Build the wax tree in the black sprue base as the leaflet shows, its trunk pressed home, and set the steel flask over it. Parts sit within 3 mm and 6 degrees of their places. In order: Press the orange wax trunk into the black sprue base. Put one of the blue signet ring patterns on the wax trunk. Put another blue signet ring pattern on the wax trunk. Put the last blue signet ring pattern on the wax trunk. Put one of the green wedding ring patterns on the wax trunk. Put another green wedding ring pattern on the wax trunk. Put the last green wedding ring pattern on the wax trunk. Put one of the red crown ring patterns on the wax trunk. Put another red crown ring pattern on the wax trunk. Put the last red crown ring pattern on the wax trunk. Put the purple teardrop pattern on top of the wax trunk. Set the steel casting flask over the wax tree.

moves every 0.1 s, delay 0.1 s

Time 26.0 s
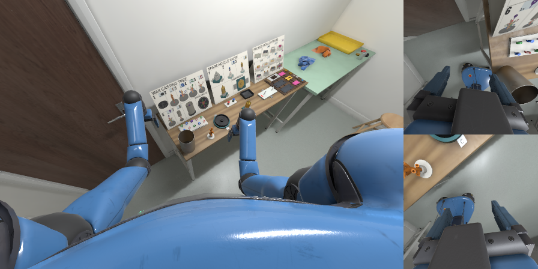C560 R560691354500600500598500517094e557652277 L426672364500600500598500517093e440638289

hold
R500495500503500500500
R500487501507500500500
R500483502509500500500
R500483502509500499500 L500499499
R500488502506500499500
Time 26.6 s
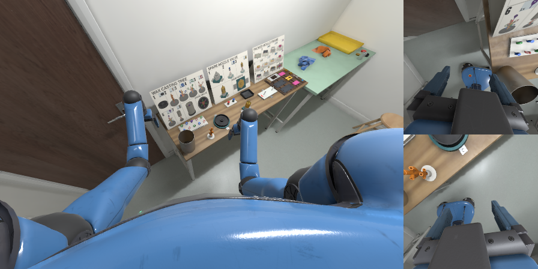C560 R560685355500599511598498517094e557653274 L426673364500600500598500517093e440638289

hold
R500499500
hold
hold
B501498501
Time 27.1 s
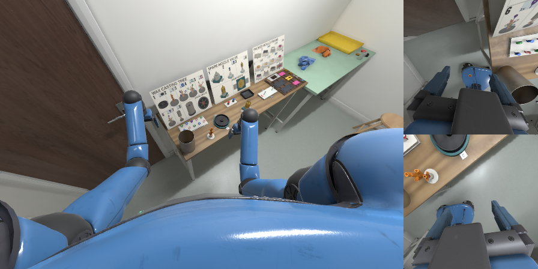C560 R560683355501599514598497517094e557653272 L426673364500600500598500517093e440638289

B502492504
B504483508
B506475512
B509468516
R504502502500500501500 B511461520
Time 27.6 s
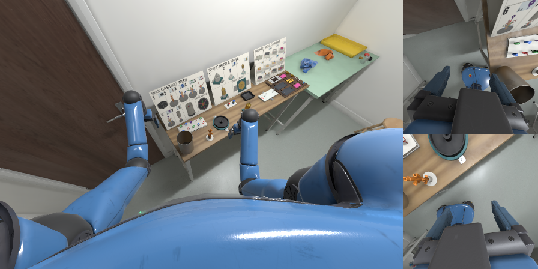C559 R561683356501599514598496517094e557653272 L426673364500600500598500517093e440638289

B512454523
B514449526
B516445529
B517441530
B517437532
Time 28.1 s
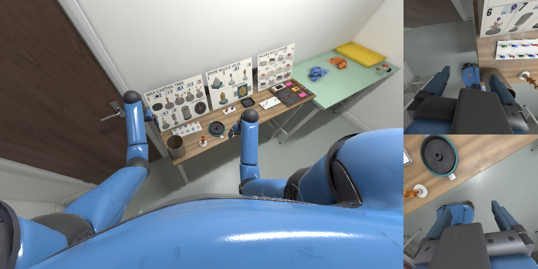C560 R561683356501599514598497517094e555653271 L426672364500600500598500517093e438638289

B518435533
B519434534
B519434533
B518435533
B517437532
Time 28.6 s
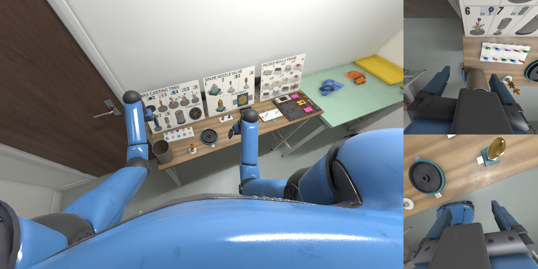C560 R560683355500599514598497517094e553653270 L425672364500600500598500517093e437638288

B517441531
B516445528
B514449526
B512454523
B510461520
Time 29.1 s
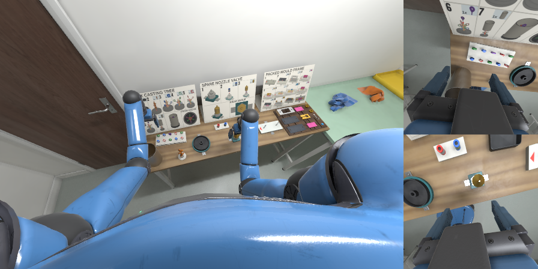C560 R560683355500599514598497517094e554653270 L425672364500600500598500517093e437638288

B509468516
B507475513
B504483509
B502491505
hold
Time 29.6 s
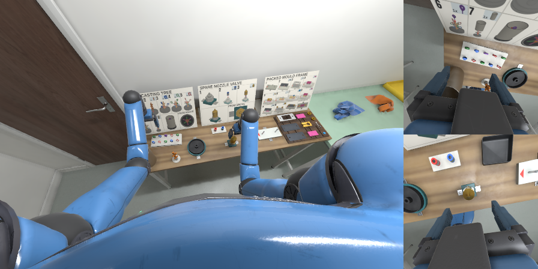C560 R560684355500599514598497517094e556653271 L425672363500600500598500517093e439638288

hold
hold
hold
hold
hold
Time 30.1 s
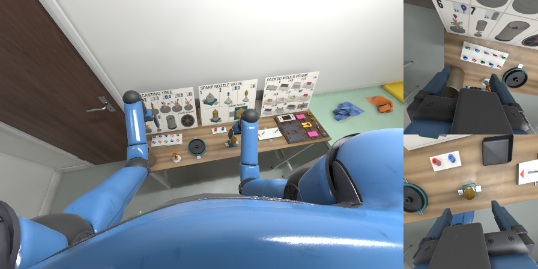C560 R561683355501599514598497517094e557653272 L426672364500600500598500517093e440638289

R488500497500499500460 L489502494505508501460
R473500494500498500460 L476505487512518502460
R458499490500497500460 L468506482517529501460
R447498487500496500500 L465506480520537500500
R442499486500494501460 L466507478518539496460
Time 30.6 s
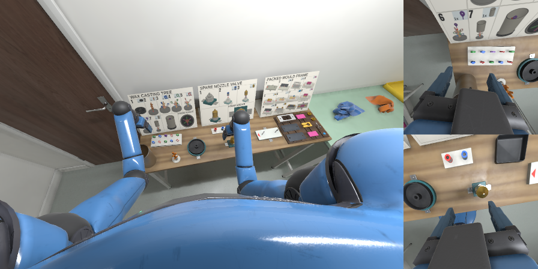C560 R546683352500599514598497521072e555653270 L415674358502598520599501483075e438644278

R442500487500493502471 L469507478514538493460
R442501488499493502500 L474506481509530493473
R442501488498493501500 L480504485506520495500
R441501487498493501500 L489502492503510497500
R441500486498492502500
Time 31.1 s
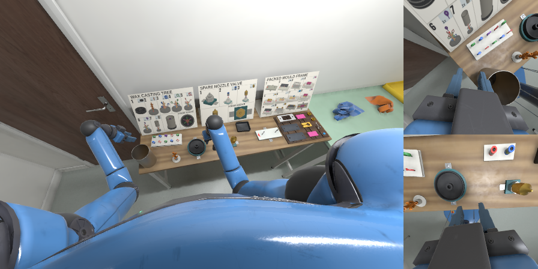C560 R514684345498599513594498533036e550653270 L401678348527591532576501435031e429647266

R441499486497492502500
R441499486497493501500
R442500487497493500500
R442500487496493499500
R443500487495495499500
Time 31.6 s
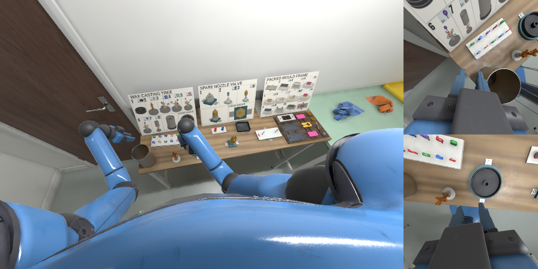C560 R482684337496600507589500546036e537650276 L400678348528591532575500434027e429647266

R448501488495496498500
R464507491497497498500
R480511495498498499500
R493508498
hold
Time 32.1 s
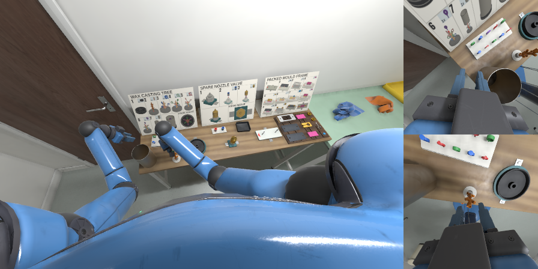C560 R462687332500600500586500551036e523644282 L401678348528591532575500434027e429647266

R501500500
hold
R499501500
R499509498
R500516496
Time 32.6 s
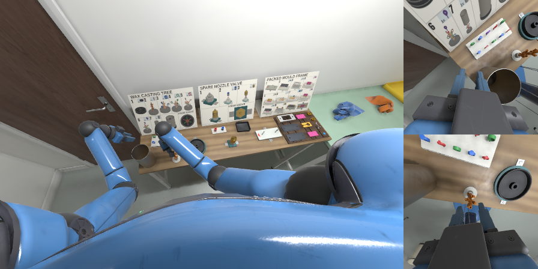C560 R462688332499600500586500551036e523644282 L401678348528591532575500434027e429647266

R501519497
R501518498
R501511499
R500503500
hold
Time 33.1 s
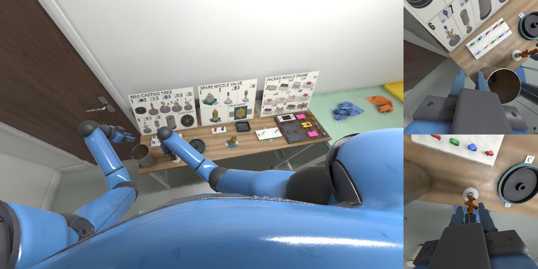C560 R462697331500600500586500551036e524645281 L400678348528591532575500434027e429647266

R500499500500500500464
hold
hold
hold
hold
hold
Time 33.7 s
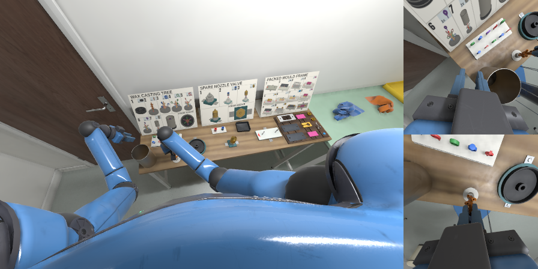C560 R462696331500600500586500551009e524645281 L400678348528591532575500434027e429647266

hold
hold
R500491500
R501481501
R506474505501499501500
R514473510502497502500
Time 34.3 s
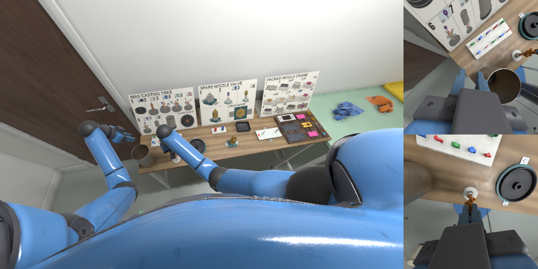C560 R462691331499600500586500552009e524645281 L401678348528591532575500434027e429647266

R529480519503492503500
R542488527505488503500
R547493530506485502500
R547495531506484501500
R543498528502487498500
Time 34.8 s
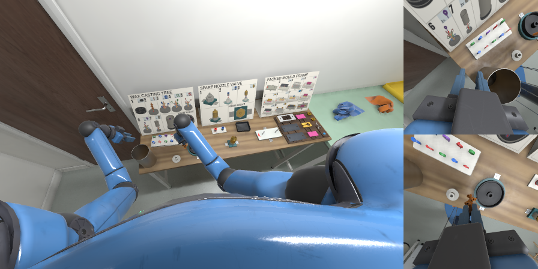C560 R482682344493599508573500568008e533648281 L400678348528591532575500434027e429647266

R537502522497490495500
R524509513494494494500
R511516504493498494500
R504511501
R501503500
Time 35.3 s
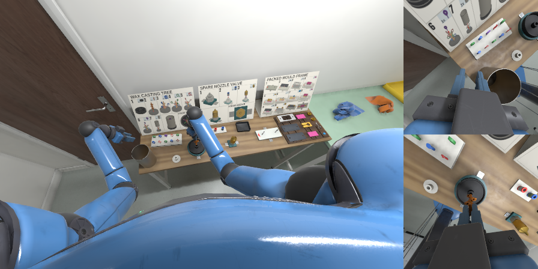C560 R496687352500600500564500577008e537647286 L401678348528591532575500434027e429647266

hold
hold
hold
R500504499499500500500
R500509499
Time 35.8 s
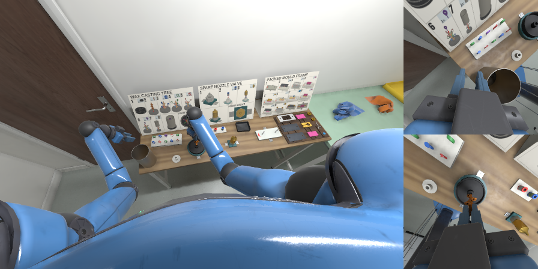C560 R496687352500600500564500577008e537647287 L400678348528591532575500434027e429647266

R500509500
R500508500
R500510499
R500511499
R500507499
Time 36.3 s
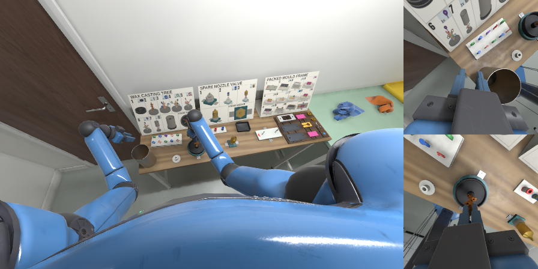C560 R496693352500600499564501577008e537647286 L400678348528591532575500434027e429647266

R500502500
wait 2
R500505500
R500509500
R500512500
R501514499499500501500
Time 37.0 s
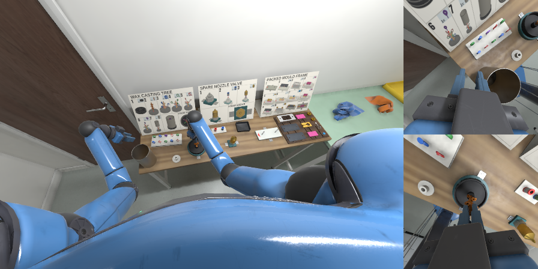C560 R496694353500600499564500577008e537647286 L400678348528591532575500434027e429647267

R501515499
R501514500
R501509500
R501504499
R501499499
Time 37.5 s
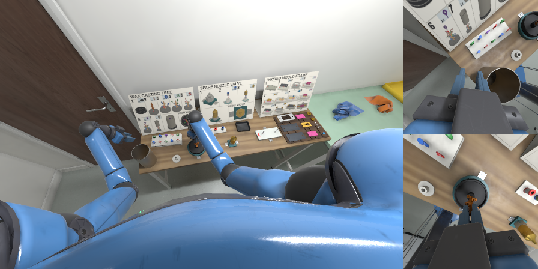C559 R496694353499600500564501577008e537648287 L400678348528591532575500434027e429647267

R500495499
R500494499
hold
hold
hold
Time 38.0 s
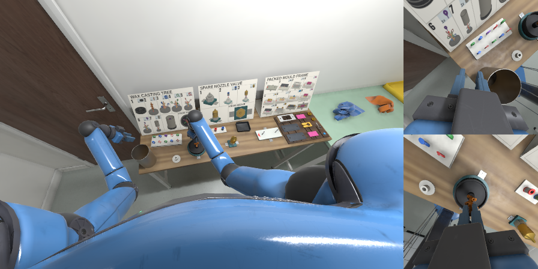C560 R496693352499600498564502577008e537647285 L400678348528591532575500434027e429647266

hold
R500502501 L511506503497503503500
R500504501500500500521 L524512505494507506500
R501503500 L537518507489513512500
R501498500 L545522509485518518500
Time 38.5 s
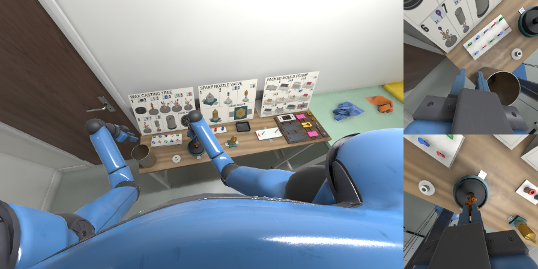C560 R496694352499600498564502577008e538647286 L406680349525593526572500430027e431647267

R501487500502500501500 L548523511483522523500
R501473502505501503500 L547523511483524527500
R504458503510502507500 L546521512486524529500
R511449505515504510500 L546520513489524529500
R526453508516507512500 L546519514493521526500
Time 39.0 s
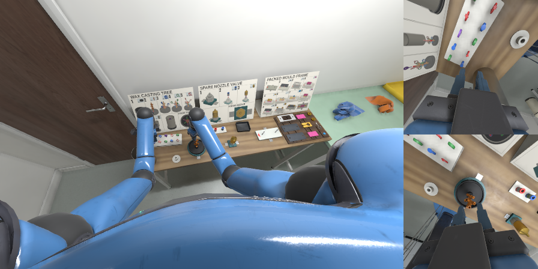C560 R497682353494600507565499576029e539649283 L431693355484598494537500407027e447644279

R541464511515510512500 L543519514496517521500
R552479511509510508500 L530519510498511513500
R559490511503509504500 L516519505500505506500
R560497512501508502500 L505512502
R559501512501508502500 L500504501500500500500
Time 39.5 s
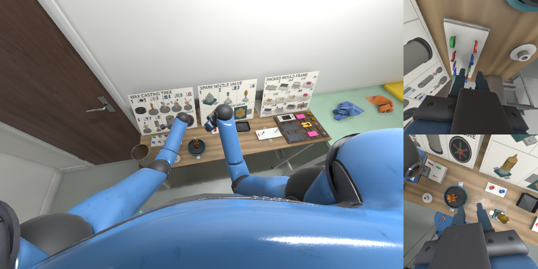C560 R519665359480593530577496564029e549652276 L449704361450586495510500401027e461638288

R558504510501508503500
R556506509501508504500 L500500499
R545508507501506503500
R530508505502504502500
R514505503501503501500
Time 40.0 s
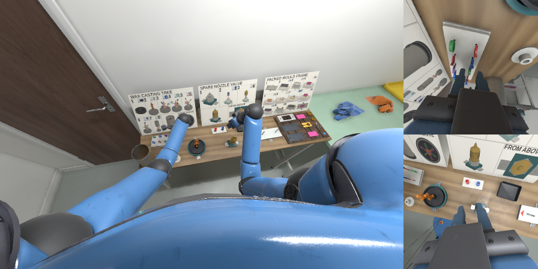C560 R549668364479591535585500553029e557653274 L450705361450586495510500401027e462638288

hold
R499500500
hold
hold
hold
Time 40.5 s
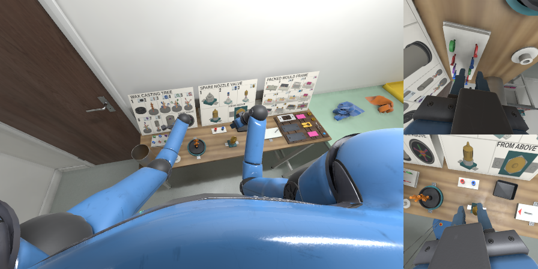C560 R553669365479591536586500550029e558653274 L450705361450587495510500401027e462638288

L501508500
L500517500500501500500
L500519500
L500517500
L500510500
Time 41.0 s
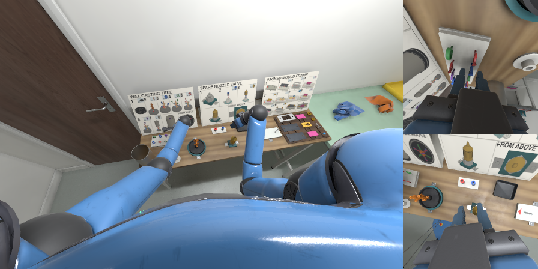C560 R553669365479591536586500550029e558653274 L450711361450586495509500400027e462637290

hold
hold
L500499500500500499473
hold
hold
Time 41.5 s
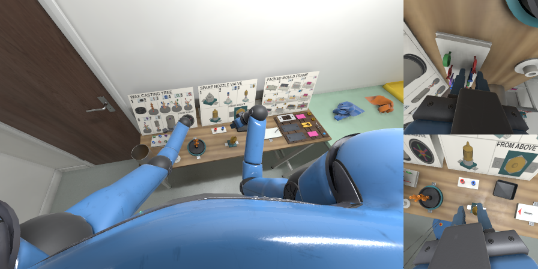C560 R553669365479591536586500550029e558653274 L450714361450587495509500400027e462636291

hold
hold
hold
hold
hold
